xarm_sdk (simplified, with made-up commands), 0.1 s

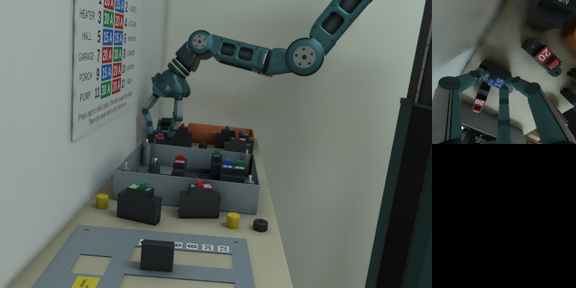R 558 -158 61, 0 1 -100, -100 2 0, 27, tips 0 -47 154, 8 5 153, -8 5 153. Base. Camera 605 980 300, -15 -96 -23, -99 13 10
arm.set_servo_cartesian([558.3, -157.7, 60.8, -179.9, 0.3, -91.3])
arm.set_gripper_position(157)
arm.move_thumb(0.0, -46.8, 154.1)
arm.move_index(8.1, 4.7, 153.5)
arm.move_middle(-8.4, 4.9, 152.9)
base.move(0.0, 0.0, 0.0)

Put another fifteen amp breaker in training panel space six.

arm.set_servo_cartesian([557.9, -156.8, 85.8, -179.9, 0.3, -90.8])
arm.set_gripper_position(71)
arm.move_thumb(0.0, -25.2, 150.2)
arm.move_index(2.7, 2.0, 150.9)
arm.move_middle(-2.6, 1.0, 149.2)
